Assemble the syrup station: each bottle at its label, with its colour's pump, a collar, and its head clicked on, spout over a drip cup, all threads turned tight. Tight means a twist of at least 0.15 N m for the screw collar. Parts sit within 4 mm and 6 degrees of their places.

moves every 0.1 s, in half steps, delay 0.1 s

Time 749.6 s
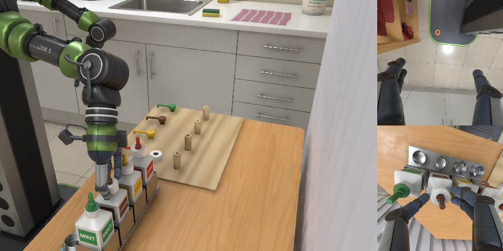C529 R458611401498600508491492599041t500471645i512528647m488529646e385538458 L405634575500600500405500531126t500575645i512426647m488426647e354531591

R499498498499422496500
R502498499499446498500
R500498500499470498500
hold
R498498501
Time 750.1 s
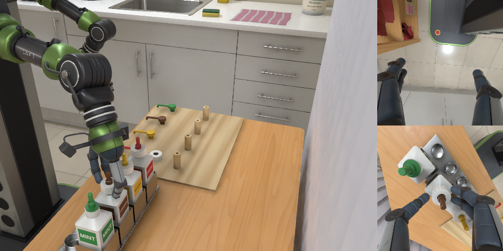C529 R458611401495600506440493580041t500471645i512528647m488529646e380539460 L405634575500600500405500531126t500575645i512426647m488426647e354531591

hold
hold
hold
R498500501500504500500t500505500i500494500m500496500
R498500501500508500500
R498500501500518500500t500505500i500494500
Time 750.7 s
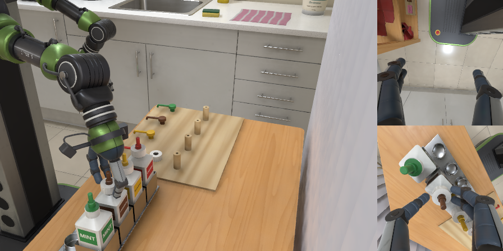C529 R458611400496600506439493579039t500471646i512527647m488528646e380539460 L405634575500600500405500531126t500575645i512426647m488426647e354531591

R499500502500530500500t500505500i500495500m500496501
R499500502500548500500t500501500i500499499m500496500
R496500501500568500500m500495500
R496500501500592500500t500506498i500494498m500497499
R496500501500612500500t500512496i500490498m500493498
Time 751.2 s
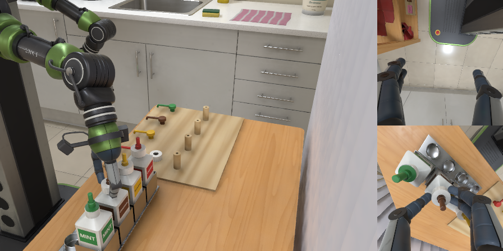C529 R458612401497600507459493591031t500475646i512523647m488524647e381539460 L405634575500600500405500531126t500575645i512426647m488426647e354531591

R498498501498624501500t500516495i500488497m500491497
R498498501498630501500t500516495i500487497m500490497
R498498501498632501500i500487496
R498498501499628502500m500489496
R496498501501614502500
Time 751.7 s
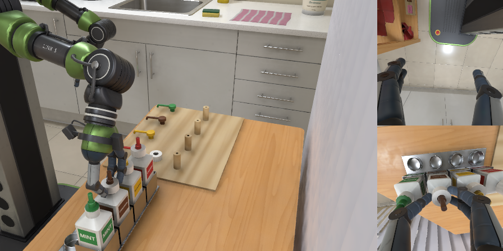C529 R457612401504600507540492592028t500477645i512522647m488523647e390536456 L405634575500600500405500531126t500575645i512426647m488426647e354531591

R496498501501598502500
R496498501501584502500
R499498502501578502500
R499498502501576502500t500512496i500489497m500491497
R499498502500576500500t500510497i500491498m500493498
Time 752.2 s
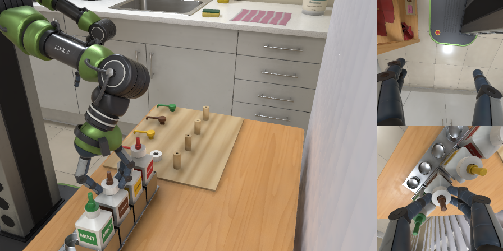C529 R457612401507600503589493545028t500477645i512522647m488523646e398531450 L405634575500600500405500531126t500575645i512426647m488426647e354531591

R499498502500574500500
R497498503500574500500
R499498502500574500500
R499498502502574499500
R499496502502576499500t500511497i500489497m500491498
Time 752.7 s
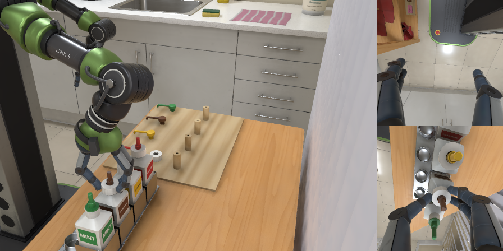C529 R457612401507600499600493499029t500477645i512522647m488523646e402528446 L405634575500600500405500531126t500575645i512426647m488426647e354531591

R498498501500574500500t500513496m500489497
R498498501500560500500t500515495i500490497m500487496
R498498501500544500500
R498498501500534500500
R498498501500492500500t500514495
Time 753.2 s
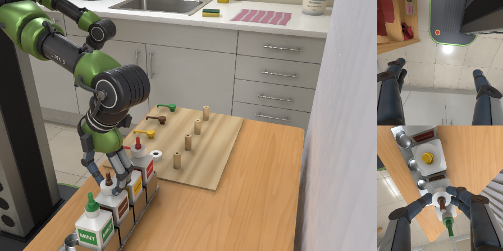C529 R458612402506600496587493451027t500477645i512520646m488524647e403526443 L405634575500600500405500531126t500575645i512426647m488426647e354531591

hold
hold
hold
hold
Rt500509497i500494498m500491497
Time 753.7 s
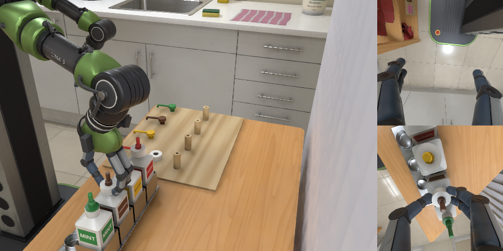C529 R457612401506600496589493454027t500478645i512520646m488524647e403526443 L405634575500600500405500531126t500575645i512426647m488426647e354531591

R498496501502496499500t500502500i500499500m500498500
R498496501502494499500t500499500i500501500m500501500
R498496501500488500500t500498500i500502500m500502500
R498496501500478500500t500497500i500503500m500503500
R498496501499462498500t500495500i500507500m500505500
R498498501499440498500t500494500i500508500
